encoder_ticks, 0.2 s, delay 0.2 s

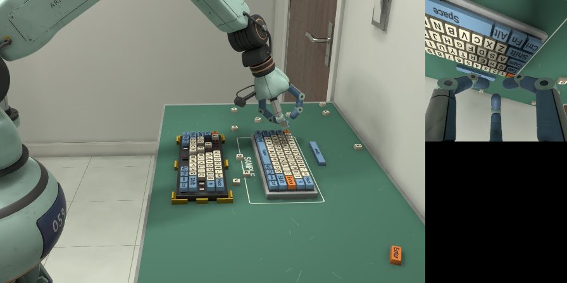R joints -32 49 81 -35 30 -19, 606 312 76, 43 -2 -90, 19 98 6, 26, tips 0 -21 133, 18 11 133, -18 10 132. Torso joints 318. Base. Camera 379 -752 540, 3 90 -43, 100 -4 0
1683,2605,2966,1655,2386,1832,26,0,-21,133,18,11,133,-18,10,132,318,0,0,2048

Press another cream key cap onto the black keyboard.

1713,2687,2855,1462,2345,1433,26,0,-21,133,18,10,133,-18,10,132,318,0,0,2048
